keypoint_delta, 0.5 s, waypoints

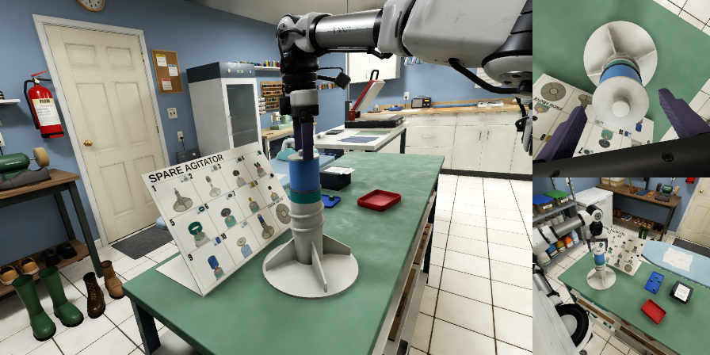R 70 112 559, 0 100 -1, 5 -1 -100, 88. Base. Camera 403, -3 29 96, 100 9 0

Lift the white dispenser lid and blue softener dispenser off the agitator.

R500545502500500500500500500 B500500500
